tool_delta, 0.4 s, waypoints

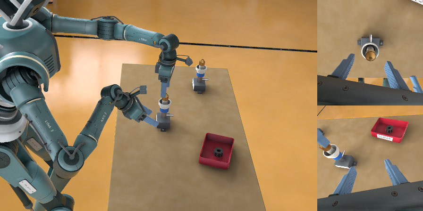R 40 1028 1380, 71 65 27, 36 0 -93, 65. L 92 1002 1543, 0 100 -1, -20 -1 -98, 70. Base. Camera 1997, 4 57 82, 100 -6 0

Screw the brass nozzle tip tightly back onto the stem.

R500500500 L459496446500500500500 B500500500
